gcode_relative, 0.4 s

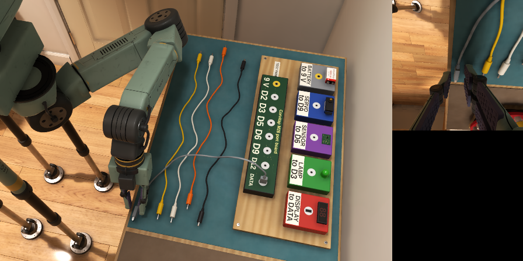R 500 -170 893, 4 -34 -94, 99 11 0, 23. Base. Camera 712 -429 1786, -11 47 -88, 98 21 -1

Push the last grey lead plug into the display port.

G91 G1 X-0.2 Y-0.3 Z-12.7
